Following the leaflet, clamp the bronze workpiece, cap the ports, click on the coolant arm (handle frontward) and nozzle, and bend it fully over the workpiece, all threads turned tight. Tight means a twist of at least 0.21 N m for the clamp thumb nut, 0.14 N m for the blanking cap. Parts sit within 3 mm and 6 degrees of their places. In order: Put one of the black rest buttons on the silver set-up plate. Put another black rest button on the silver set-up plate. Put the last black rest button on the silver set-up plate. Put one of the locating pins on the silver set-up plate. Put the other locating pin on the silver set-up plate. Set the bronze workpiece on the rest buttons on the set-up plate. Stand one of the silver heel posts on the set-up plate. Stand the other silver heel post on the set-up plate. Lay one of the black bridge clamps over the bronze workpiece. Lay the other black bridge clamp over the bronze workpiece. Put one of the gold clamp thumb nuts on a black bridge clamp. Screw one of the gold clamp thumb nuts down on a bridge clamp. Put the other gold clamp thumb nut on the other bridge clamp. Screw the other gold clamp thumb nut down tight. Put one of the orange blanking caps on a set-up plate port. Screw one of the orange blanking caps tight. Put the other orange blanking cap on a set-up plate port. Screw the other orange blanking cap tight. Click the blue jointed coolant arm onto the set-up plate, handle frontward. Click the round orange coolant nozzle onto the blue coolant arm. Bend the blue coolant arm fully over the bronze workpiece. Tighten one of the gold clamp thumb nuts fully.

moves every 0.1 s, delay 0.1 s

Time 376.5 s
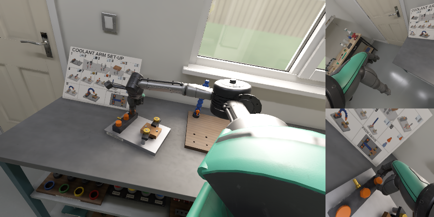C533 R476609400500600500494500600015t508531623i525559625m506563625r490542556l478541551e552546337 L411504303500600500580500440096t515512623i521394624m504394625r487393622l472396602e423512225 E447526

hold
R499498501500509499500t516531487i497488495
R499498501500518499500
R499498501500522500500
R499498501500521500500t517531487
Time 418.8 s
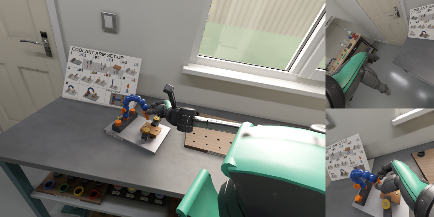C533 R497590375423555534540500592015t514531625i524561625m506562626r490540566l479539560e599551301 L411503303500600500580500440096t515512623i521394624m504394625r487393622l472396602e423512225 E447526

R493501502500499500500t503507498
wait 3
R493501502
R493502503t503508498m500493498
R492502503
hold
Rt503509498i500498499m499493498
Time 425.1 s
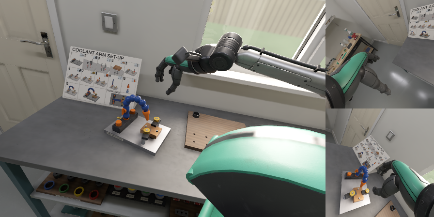C533 R507552359479594527445466577045t515517624i524577625m507577625r490540566l479539559e604526286 L411504303501600500580500440096t515512623i521394624m504394625r487393622l472396602e424512225 E447526

R491500496504483490500
R491500496503483489500
R491499496503483489500
R490499495502483489500
R490500496502483489500
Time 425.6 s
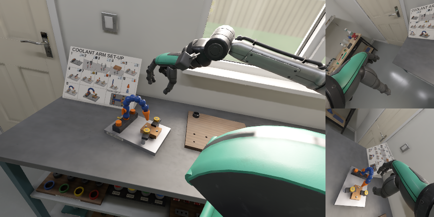C533 R503552357489595528420475554045t515517624i524577625m507577625r490540566l479539559e602526293 L411504303500600500580500440096t515512623i521394624m504394625r487393622l472396602e424512225 E447526

R490502496502483489500
R491505496501484489500
R491515496501485490500
R492526496501486491500
R494536497500489493500
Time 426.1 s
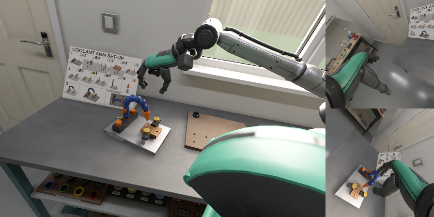C533 R498555355499596529404491528045t515517624i524577625m507577625r490540566l479539559e597528303 L411504303500600500580500440096t515512623i521394624m504394625r487393622l472396602e424512225 E447526

R496540498500492495500
R497541499500495497500e498502503
R498539499500497498500e499502502
R499537499500498499500e499501502
R500535499500499499500
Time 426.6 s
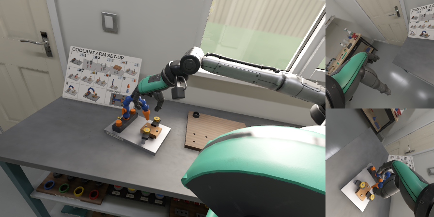C533 R496574354504596529401499515045t515517624i524577625m507577625r490540566l479539559e596528306 L411503303501600500580500440096t515512623i521394624m504394625r487393622l472396602e424512225 E447526

R500534499
R500534499
R500533500
R500532500
R500527500
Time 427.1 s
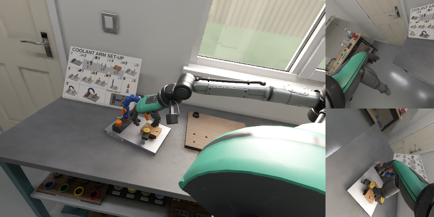C533 R496592354504596529401500514045t515517624i524577625m507577625r490540566l479539559e594528308 L411504303501600500580500440096t515512623i521394624m504394625r487393622l472396602e424512225 E447526

R501522500
R501513500
hold
hold
hold
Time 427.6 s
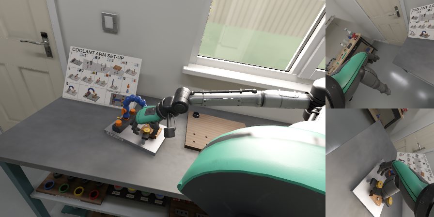C533 R496602354504596529401500514045t515517624i524577625m507577625r490540566l479539559e593528310 L411504303501600500580500440096t515512623i521394624m504394625r487393622l472396602e424512225 E447526

R500500500
hold
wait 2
R499503501t500505500i500495500m500496500
R499507503
R499511505i500495500m500496500
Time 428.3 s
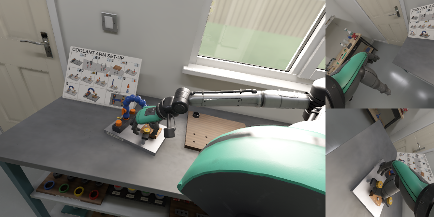C533 R496602354504596529401500514044t515517624i524577625m507577625r490540566l479539559e593529310 L411504303501600500580500440096t515512623i521394624m504394625r487393622l472396602e424512225 E447526

R500513505t500504500i500495500m500496500
R501513504i500495500m500496500
R501511502t500503500i500495500m500496500
R501507502t500503500i500495500m500496500
R501504501t500503500i500495500m500496500
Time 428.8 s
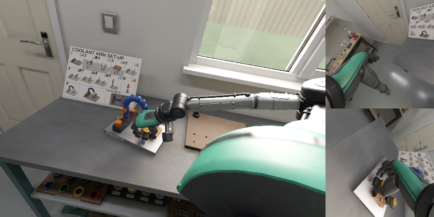C533 R496608356504596529401500514030t515524624i524568626m507570625r490540566l479539559e591530313 L411504303501600500580500440096t515512623i521394624m504394625r487393622l472396602e424512225 E447526

R500502501t500503500i500494500m500496500
Rt500503500i500499499m500496500
Rt500499500i500500499m500496500
Rm500496500
Rt500502500i500498500m499500500
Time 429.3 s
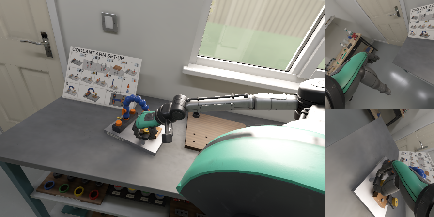C533 R496609357504596529401500514024t515526624i524565625m507565625r490540566l479539559e590530313 L411504303501600500580500440096t515512623i521394624m504394625r487393622l472396602e424512225 E447526

Rt500508499i499496500m500498499r500500498l500500499
Rt501514497i499493499m500495498r500500497l500500497
Rt501515496i499493498m500494497
Rt501515496i499491497m499492497r500500497
Rr500500497l501501498
Rl501501498
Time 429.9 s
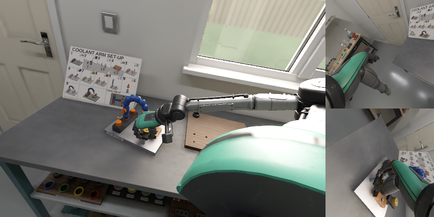C533 R496610357504596529401500514021t515527624i524564625m506564625r490540563l479539556e591530313 L411504303501600500580500440096t515512623i521394624m504394625r487393622l472396602e424512225 E447526

R500499500500501500500i499492498m500493498r500500497l500501498
R500499500500504500500
R499499500500507500500r500500497l500500498
R498499500500509500500
R497499501500510500500r500501498l500501498
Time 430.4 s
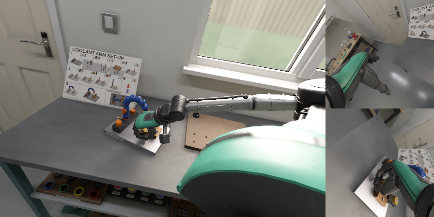C533 R496609356506596528402500520021t514527624i524563625m506564625r490540559l479541553e590531313 L411504303501600500580500440096t515512623i521394624m504394625r487393622l472396602e424512225 E447526

R497499501500511500500
R497499501500510500500
R497499501501509500500t504516496i499495499r499501499l500501499
R497499501501507500500
R498499501500505500500
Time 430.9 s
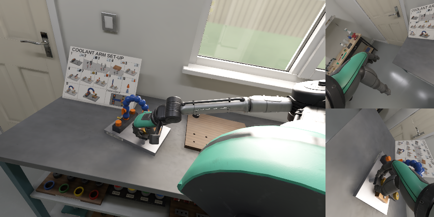C533 R495610357511596527407500536021t512525624i524560625m506563625r490541557l478542552e589533315 L411504303500600500580500440096t515512623i521394624m504394625r487393622l472396602e423512225 E447526

R498499500500503500500t506518496i499498499m499494498r500502499
hold
hold
R499499500500496500500t506514497m500495498
R499499500500492501500t502505499i500499500m500498499r500499500
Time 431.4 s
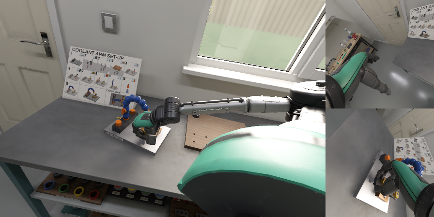C533 R495610357512596527408500539022t512525625i523560625m506563625r490543556l478542551e589533316 L411504303500600500580500440096t515512623i521394624m504394625r487393622l472396602e423512225 E447526

R500499500500489501500t500499500i500501500m500501500e504499495
R501499499499488500500t499499500i500501500m500502500
R501499499499489500500t499498500i500502500m500503500
R502499500500491500500t499498500i500503500m500503500
R502500500500493500500t500495499i500507500m500506500r500500502l500499501
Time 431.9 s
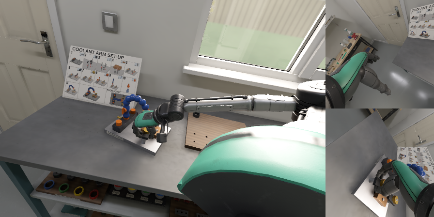C533 R496609357506596528402500522027t512522625i523562625m506565625r490542556l478542551e590532314 L411503303501600500580500440096t515512623i521394624m504394625r487393622l472396602e424512225 E447526

R501499500500495500500t501494499i500512500m500509500r500500504l500500503
R500497499t502497499m500508500r500499503l500499504
R500495498t502499500r500498506l501498505
R500492496i500503500r500499505
R500488496t501501500l500499502
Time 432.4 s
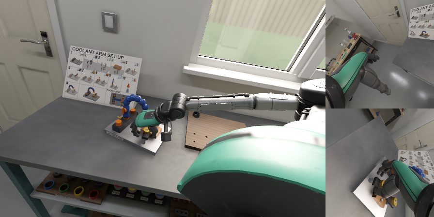C533 R496608356504596528401500516042t514517624i523574625m506575625r490540561l478540556e591531313 L411503303501600500580500439096t515512623i521394624m504394625r487393622l472396602e424512225 E447526

R500485496t501501500r500500502l500500502
R499483495r500500502l500499502
R499479496l501499502
R500474499500501500500
R500471500500505502500r500500501
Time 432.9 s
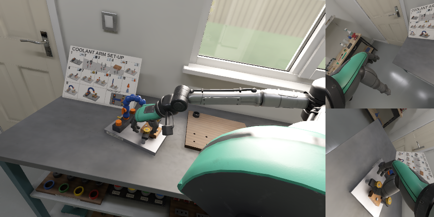C533 R496599354504596528401500516042t515518624i523575625m506575625r490540565l479539559e593529310 L411503303501600500580500439096t515512623i521394624m504394625r487393622l472396602e424512225 E447526

R500473501499509503500
R500480502499513504500
R500489502499516505500
R500496502499518506500
R501498502499519506500
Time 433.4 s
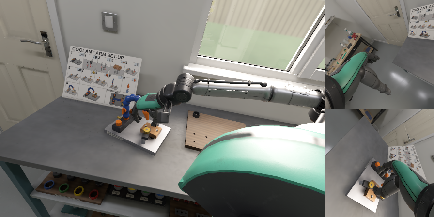C533 R496589355504596526407494536042t515518624i523575625m506575625r490540566l479539559e594527307 L411503303501600500580500439096t515512623i521394624m504394625r487393622l472396602e424512225 E447526

R501499501499520505500
R500499502499520505500e499509505
R500499502499519505500
R500499502498519505500
R500499501498519505500
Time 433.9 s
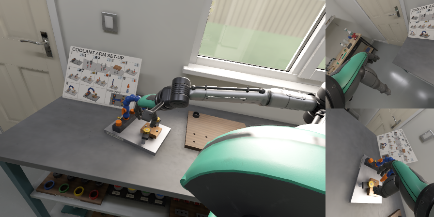C533 R496589356503597523425487565042t515518624i523575625m506575625r490540566l479539559e594530308 L411503303501600500580500439096t515512623i521394624m504394625r487393622l472396602e424512225 E447526

R500499501499519505500
R500499502499519504500
R500499502499520504500
R500499502498520504500
R500499502498519504500
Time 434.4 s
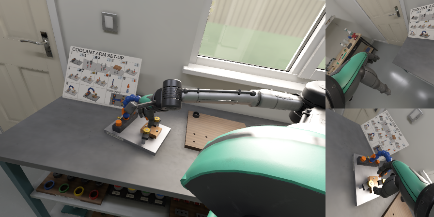C533 R496589357502598519453484587042t515518624i523575625m506575625r490540566l479539559e591533313 L411503303501600500580500440096t515512623i521394624m504394625r487393622l472396602e424512225 E447526

R500499502499519504500
R500499501499518503500
R500500500499512502500
hold
hold
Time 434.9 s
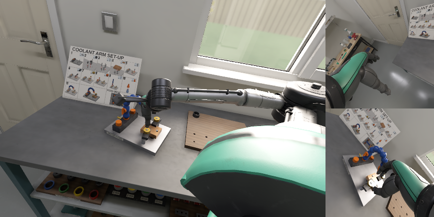C533 R496589358502599516479484596042t515518624i523575625m506575625r490540566l479539559e586536319 L411503303501600500580500440096t515512623i521394624m504394625r487393622l472396602e424512225 E447526

hold
R501499501499508501500
R501499502498515502500
R500499502498519503500
R500500502499520503500
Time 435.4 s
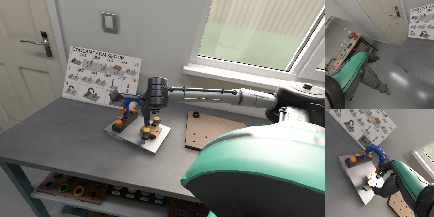C533 R496588358502599514492486599042t515518624i523575625m506575625r490540566l479539559e584537321 L411503303500600500580500440096t515512623i521394624m504394625r487393622l472396602e424512225 E447526

R500500501499520503500
R500499501498520503500
R500499502498520502500
R500499502498520502500
R500500502498519502500
